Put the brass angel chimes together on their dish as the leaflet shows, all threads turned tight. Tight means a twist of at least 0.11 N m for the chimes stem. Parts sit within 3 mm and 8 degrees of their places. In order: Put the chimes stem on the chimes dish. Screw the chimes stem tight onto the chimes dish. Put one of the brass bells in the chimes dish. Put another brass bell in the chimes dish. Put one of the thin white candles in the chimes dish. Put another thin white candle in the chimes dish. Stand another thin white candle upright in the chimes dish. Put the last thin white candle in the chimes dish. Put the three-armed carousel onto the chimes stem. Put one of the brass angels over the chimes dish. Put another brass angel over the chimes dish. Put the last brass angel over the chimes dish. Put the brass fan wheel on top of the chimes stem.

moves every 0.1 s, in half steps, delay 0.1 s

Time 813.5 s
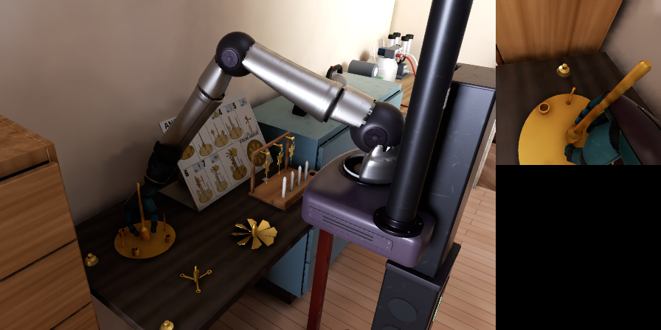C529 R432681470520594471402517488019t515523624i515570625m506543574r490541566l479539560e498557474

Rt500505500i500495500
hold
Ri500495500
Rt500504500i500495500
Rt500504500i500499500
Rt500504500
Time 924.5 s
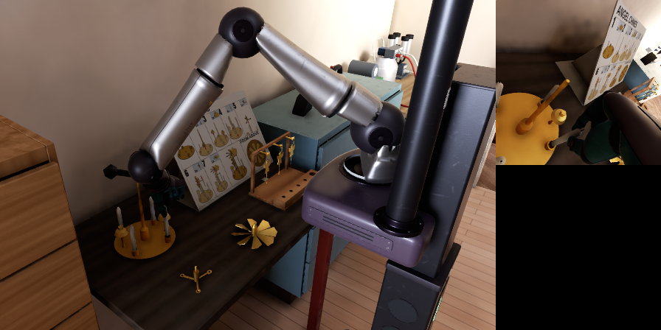C529 R449661467502600504512496599000t515536624i516557625m507545563r490543556l478542551e501543457

R502512499
R503512500
R503512500
R503512500
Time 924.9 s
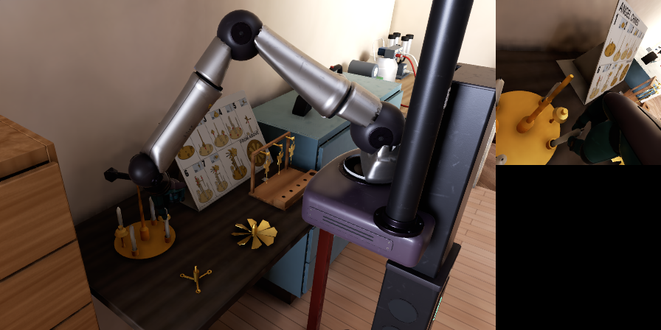C529 R449663467502600504512496599000t515536624i516557625m507545563r490543556l478542551e500544457

R503512500
R501512502
R501512502
R501510502
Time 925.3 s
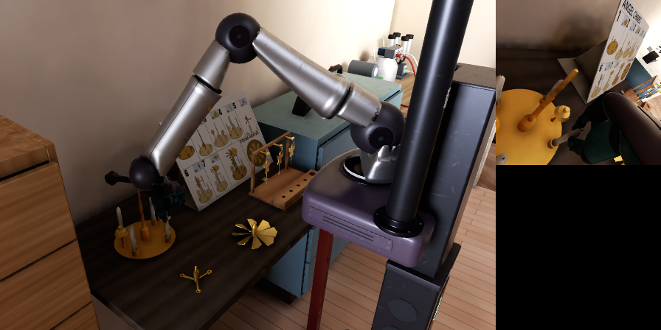C529 R449665467502600504512496599000t515536624i516557625m507545563r490543556l478542551e499546457

R503506500
hold
hold
Rt501507498i501492497
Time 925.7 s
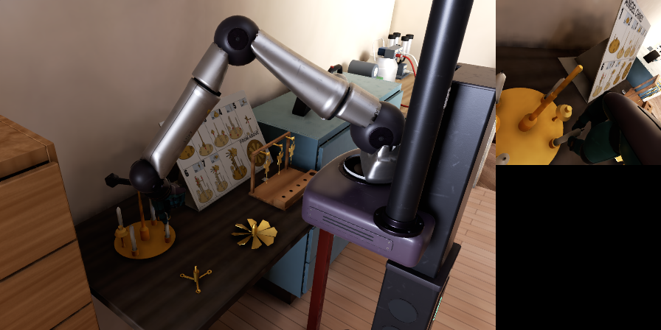C529 R449666467502600504512496599000t515536624i516557625m507545563r490543556l478542551e498546457

R503498500t500502499i500497499
Rt500499500i500501500
R503494500t500497500i500503500
R503482500498500501500t500495500i499505500
R501468502496500501500t500482500i499519500m500499505r500498504l500498504
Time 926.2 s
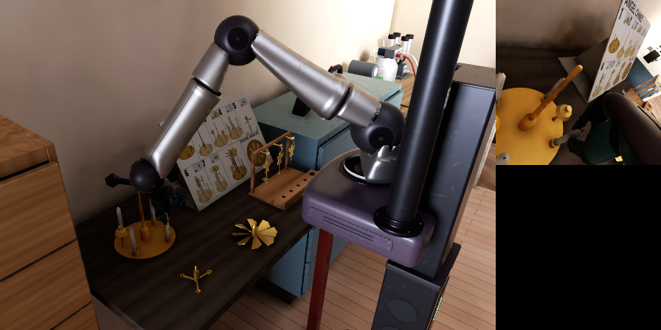C529 R449666467502600504512496599003t515534624i516558625m507545563r490543556l478542551e498546457

R501460502493498501500t500482500i499520500m500499504l500499503
R504462502493498501500t500486500m500499507r500498507l501498506
R504472502m500500506r500500504l500500503
Rm500500506r500500504l500500503
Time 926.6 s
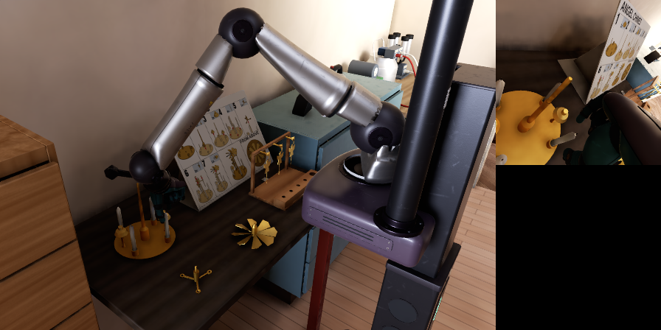C529 R449661467501600501512499599030t515516624i515578625m507544567r490541560l478540555e501542459

Rl500500502
Rm499500502r500500502
hold
Rm500500501r500499501l501500501
Rr500499501
Rr500499501
Rt500499501i500501501m500500501
Rt500494501i502508501m499501511
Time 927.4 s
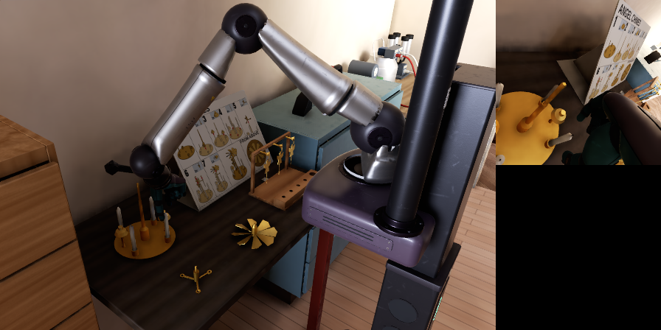C529 R449659467501600500511500599033t515514624i515579625m506544574r490540566l479540559e502541459

Rt500485501i505515501m498514534
Rt500478499i507522499m499537546l500499501
Rt500480498i506515499m501557537
Ri504510498m502544517
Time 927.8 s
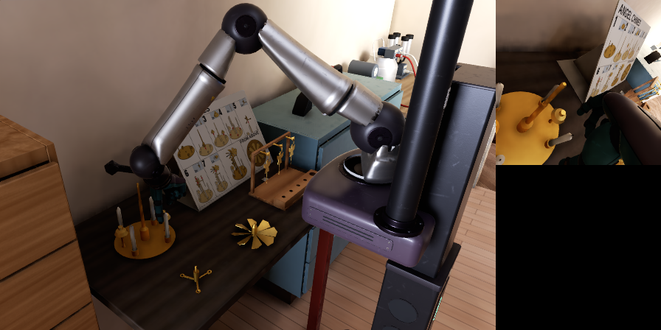C529 R449659467501600500511500599061t515500625i519595626m505556609r490540566l479539559e502541459

Ri502504499m501525502
Rm500511499
hold
R513496497t500511501i500488501m500487500
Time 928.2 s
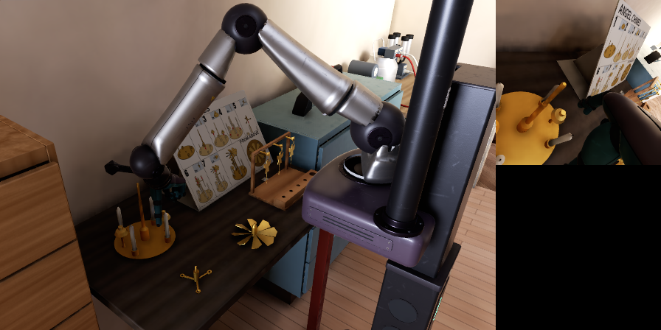C529 R449659467501600500511500599096t515488623i523605624m506604625r490540566l479539560e502541459

R535492491t500516501m500487500
R562486480t500515501i500488500m500488500
R593480467t500512500i500490500m500488500
R609480446t500513500i500489500m500488500e536446469
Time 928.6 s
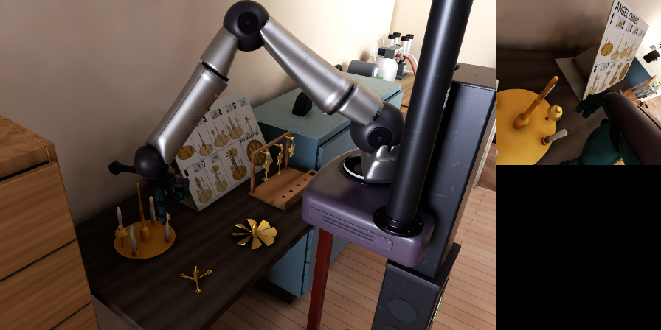C529 R453659465501600500511500599075t515502624i523593626m506592625r490540566l479539560e504538459

R614486418t500506500i500489500m500489500
R597508395498502501500t500504500i500496500m500495500
R568538380t500503500i500496500
R541562383i500499500m500499500l500500499
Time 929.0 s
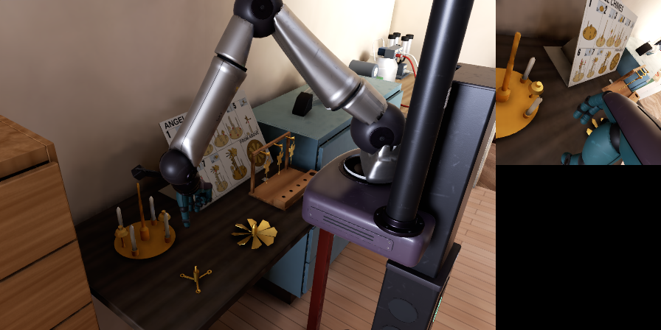C529 R469657454500600500511500599053t515512624i523581626m506579625r490540566l479539560e508531453

R518576392500500500500i500498500l500501500
R504572412t500503500i500498500m500498500
R499560435t500501500i500499500m501500500
R499542456m500501500
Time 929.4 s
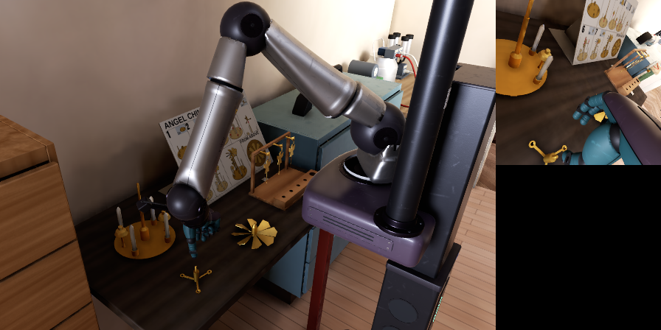C529 R473667437500600500512500599048t515515624i523579626m506578625r490540566l479539560e502540443

Rt500499500m500501500l500499500
R501510489
hold
hold
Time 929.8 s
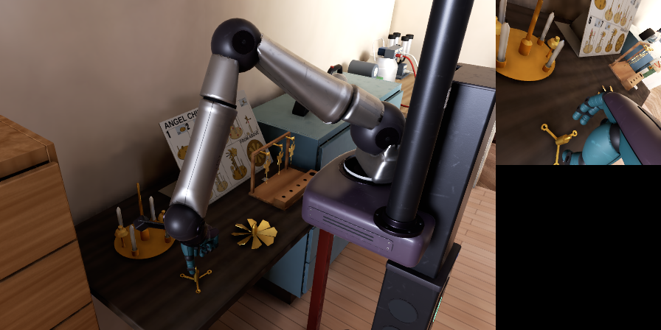C529 R473673431500600500512500599048t515515624i523578626m506578625r490540566l478539560e498545439

hold
R503508500t500505500i500495500m500495500
R503520500
R503534500t500505500i500495500m500495500
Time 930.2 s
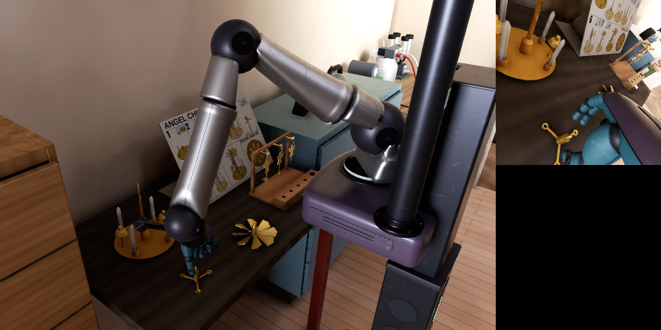C529 R473674431500600500512500599044t515517625i523576626m506576625r490540566l478539560e498545439

R503540500t500504500i500494500m500495500
R503540500t500504500i500494500m500495500
R503534500t500504500i500494500m500495500
R503522500t500505500i500494500m500495500
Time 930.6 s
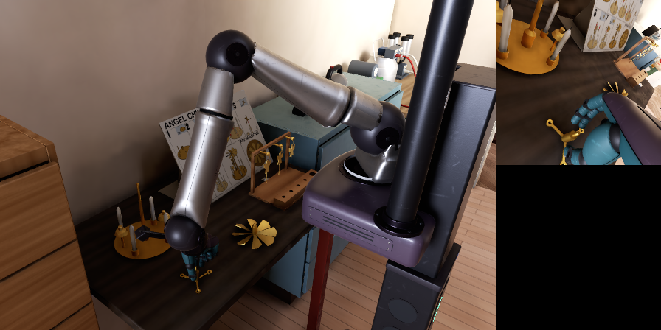C529 R473680431500600500512500599030t515523625i523568626m506569625r490540566l478539560e495551438

Rt500505500i500494500m500495500
Rt500505500i500494500m500495500
Rt500505500i500494500m500495500
Rt500505500i500494500m500495500
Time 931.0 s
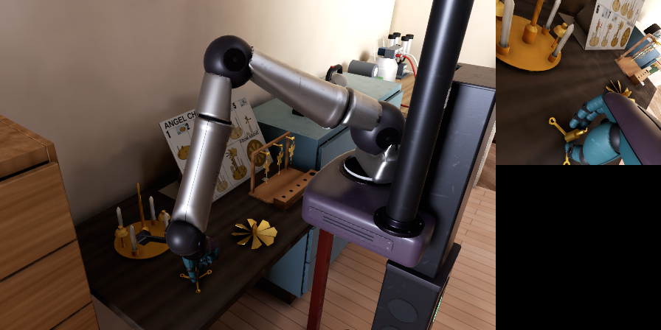C529 R473682431500600500512500599018t515529625i523561626m506563625r490540566l478539560e495552438

Rt500505500i500494500m500495500
Rt500505500i500494500m500495500
Rt500501500i500498499m500495500
Rm500495500
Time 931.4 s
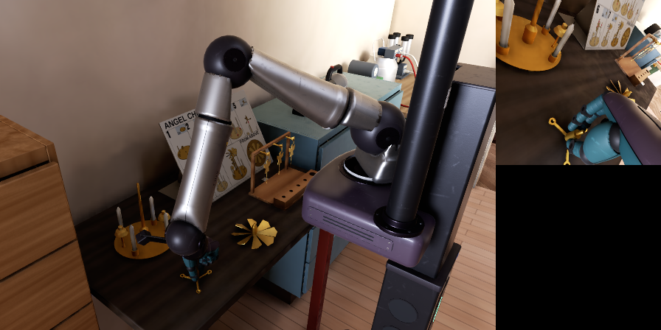C529 R473682431500600500512500599010t515532625i524556627m506557625r490540566l478539560e495552438

Rt500504499i500496499m500499500
Rt500509498i499494499m500499499r500500499l501501499
Rt501512497i499493499m500498498r500500497l501500497
Rm500497498
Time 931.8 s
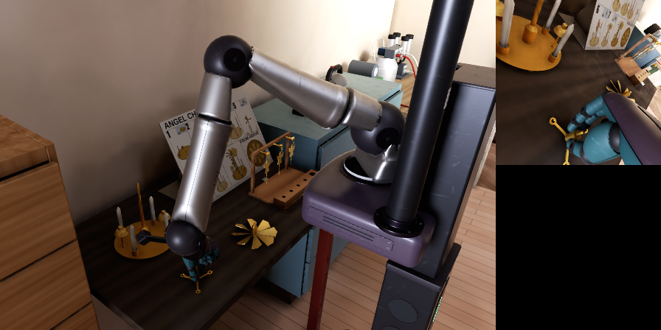C529 R473682431500600500512500599007t515533625i524554626m506556626r490540565l479539559e495552438

Rt501511497i499494498m500495498r500500497l501500497
Rr500500497l501500497
Rr500500497
Rm500495497r500500497l500500498
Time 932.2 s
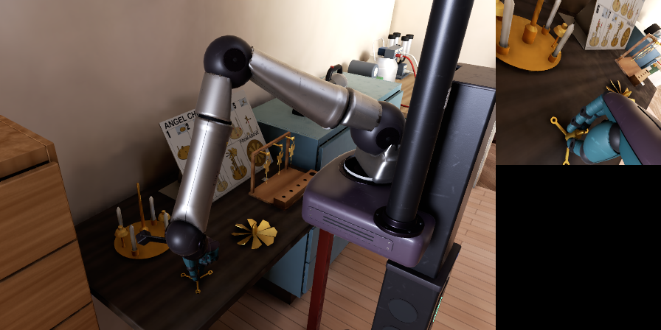C529 R473682431500600500512500599006t515534625i525553626m506556626r491540561l480539555e495552438

Rr500500497l500500498
Rt502511497l500501498
Rm499495498r500501498l500501498
hold
hold
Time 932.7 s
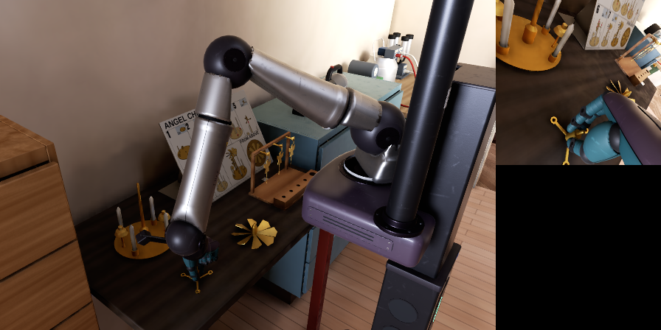C529 R473682431500600500512500599006t515534625i525553626m507556625r491540558l479540553e495552438

Rr499501499l500501499
hold
Rt501511497i498494498r499501499
Rm500494498r500502499l500501499
Rt501512496m500494497
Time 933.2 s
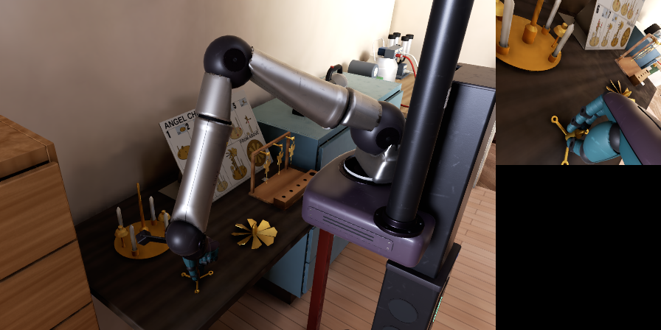C529 R473682431500600500512500599006t515534625i525553626m506556625r490541557l478541551e495552438

hold
R502498499
Rt501510497i498494498m500495498
Rt501509497
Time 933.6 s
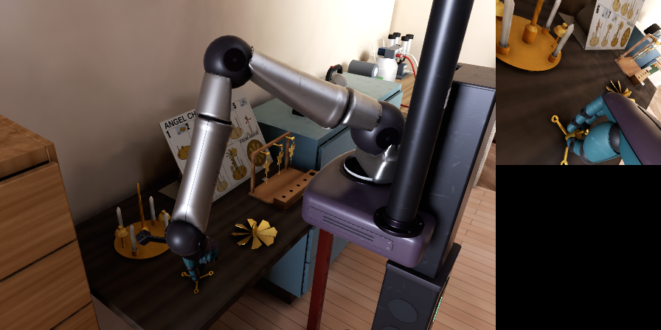C529 R473682431500600500512500599005t516534625i524554626m506556625r490543556l478542551e495552438

R501486502m500496498l500500501
R503466503
R499438514500496500500e525448510
R495414531500486500500e538426523
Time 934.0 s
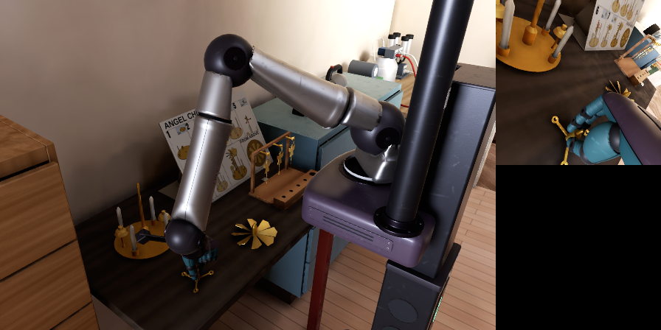C529 R473679431500600500512500599006t516534624i524554626m506556625r490543556l478542551e496549439

R491392550500476500500
R485376568501468502500
R477366578501460502500
R465364585501452502500
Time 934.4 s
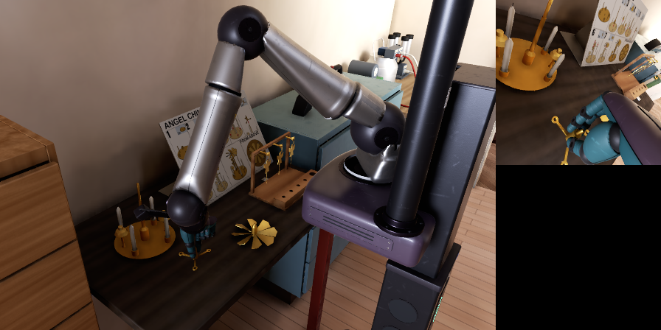C529 R471665437500600499501501600006t516534624i524554626m506556625r490543556l478542551e503537443

R444372588500444500500t501511497m500495498
R420388588500434500500t501513496i498493497
R396410585500424500500m500494497
R376428580501416502500t501509498i499494498m499496498
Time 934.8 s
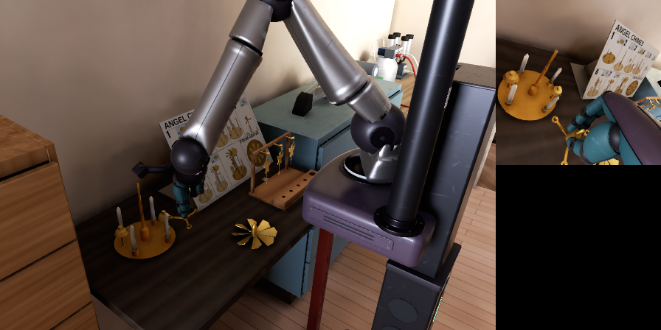C529 R461643452500600499468501595006t516534624i524554626m507556625r490543556l478542551e520521456

R371444574501416502500t501510497m499495498
R376454567503422503500t501512497i498493498
R394464557503434503500t501513496i498493497m500494497
R417472545503448503500
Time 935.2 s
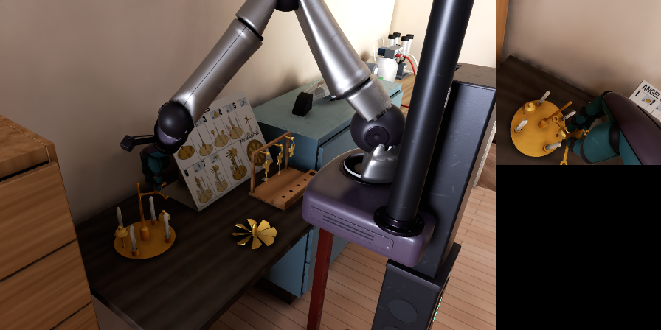C529 R443635462501600499434501575005t516534624i525554626m506556625r490543556l478542551e522520464

R444480530500464503500l501500500
hold
Rt500510497m500495498
Rt500509497i498494498m500496498
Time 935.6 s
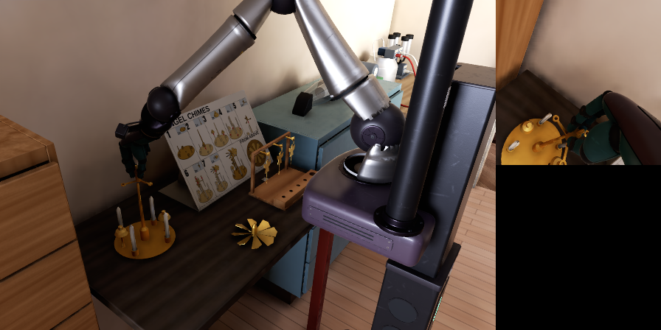C529 R432632469500600500418500557005t516535625i525553626m506556625r490543556l478542551e522523471

hold
hold
hold
R501502502
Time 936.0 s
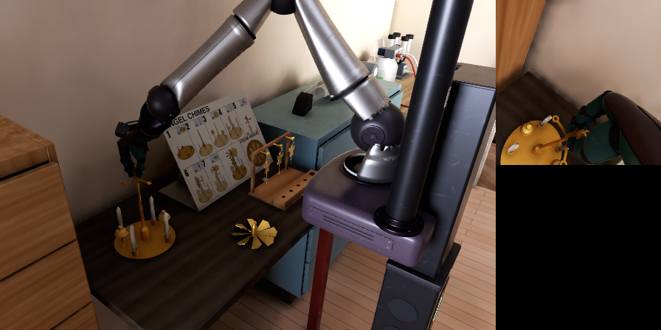C529 R432632469500600500418500557005t516534624i525554626m506556625r490543556l478542551e522523471

R503506503498500504500e498500494
R503508503e498502494
R505508503497500503500e498502494
R504508502e496504498
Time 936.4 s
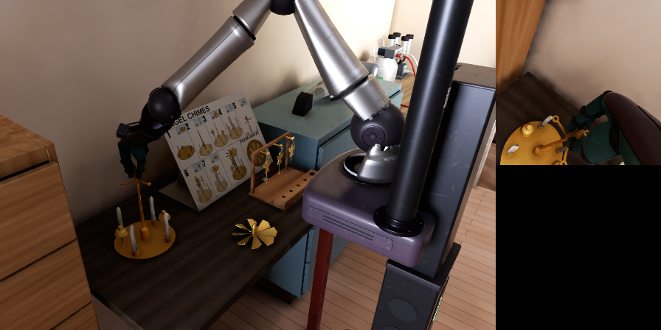C529 R432633469499600499418499557005t516534624i525554626m506556625r490543556l478542551e522523471

R503510500498500501500
R503512500
R503514500
R503514500
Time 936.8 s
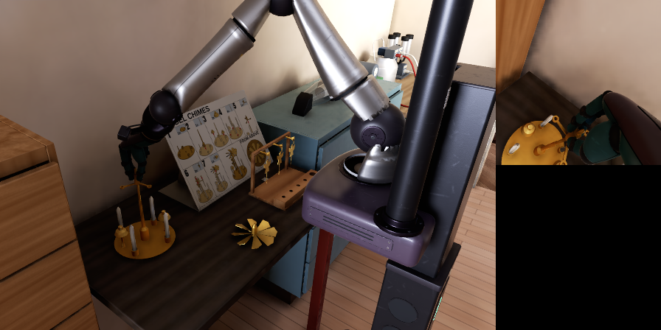C529 R432635469498600498418499557005t516534624i525554626m506556625r490543556l478542551e521524470

R503514500
R503514500
R503512500
R503512500
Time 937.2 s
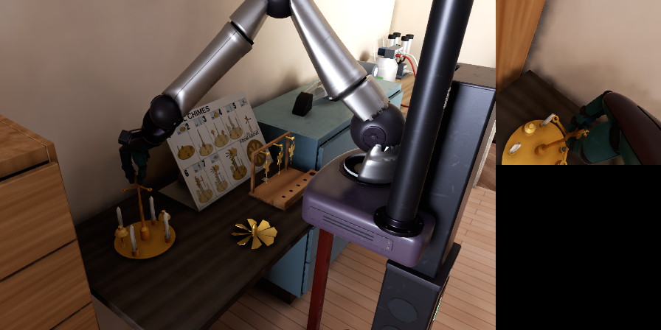C529 R432638469498600498418499557005t516534624i525553626m506556625r490543556l478542551e520524470

R503512500
R501514502
R501514502
R503514500
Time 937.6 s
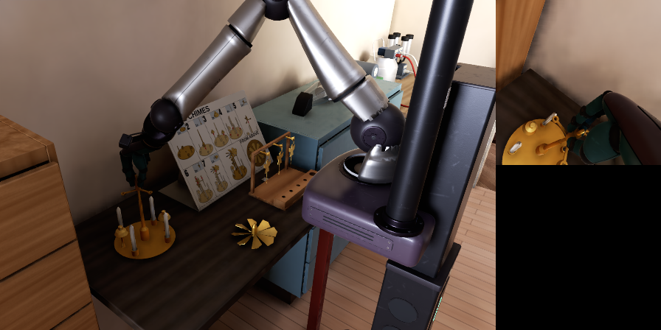C529 R431640469498600498418499557006t516534624i525553626m506556625r490543556l478542551e519526470

R503512500
hold
R503498500
Rt501511497
hold
